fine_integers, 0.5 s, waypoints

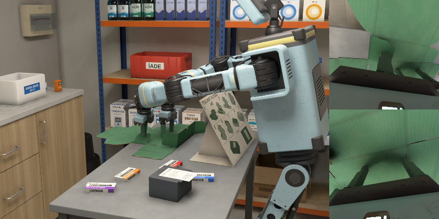R 557 -66 15, 2 0 -100, 5 -100 0, 96. L 619 67 40, 14 -22 -96, 2 -97 23, 0. Base. Camera -325 1773 641, 43 -87 -24, -90 -44 -1
55695,-6591,1481,-31395,-790,-287,9584,61863,6653,4012,29074,481,2061,0,0,0,0

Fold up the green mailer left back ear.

55555,-6624,984,-31331,-940,-231,9600,61976,6313,3232,29007,451,2014,0,-38,9,1
